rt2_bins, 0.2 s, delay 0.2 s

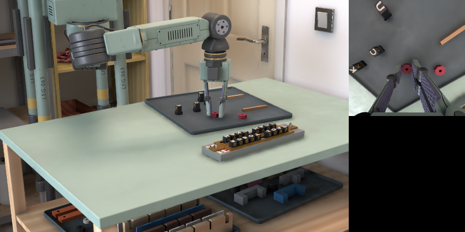R 566 275 28, 0 0 -100, 59 81 0, 23. Base. Camera 2009 -460 534, -88 37 -31, 39 92 -2

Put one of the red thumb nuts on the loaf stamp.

0 128 128 138 128 128 128 230 128 128 128
